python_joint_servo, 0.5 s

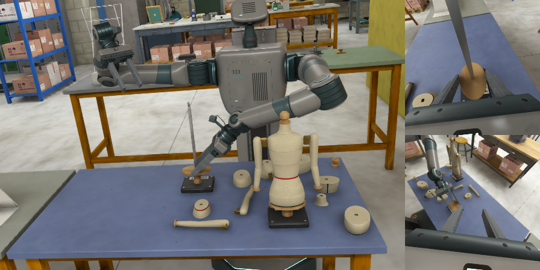R joints 89 87 -45 116 -59 87 -11, 453 -406 432, 43 51 -74, 77 -64 0, 59. L joints 93 12 -113 120 -138 32 53, 448 -190 88, 9 -72 -69, -99 -13 0, 79. Torso joints 591. Base. Camera 1790 232 759, -90 -26 -36, -23 97 -10
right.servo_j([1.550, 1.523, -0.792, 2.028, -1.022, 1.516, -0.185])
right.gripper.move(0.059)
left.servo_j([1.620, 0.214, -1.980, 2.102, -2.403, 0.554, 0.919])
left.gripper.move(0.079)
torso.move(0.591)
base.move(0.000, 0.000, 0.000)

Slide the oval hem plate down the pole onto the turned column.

right.servo_j([1.548, 1.525, -0.793, 2.029, -1.022, 1.513, -0.187])
left.servo_j([1.598, 0.212, -1.985, 2.093, -2.418, 0.557, 0.914])
left.gripper.move(0.100)
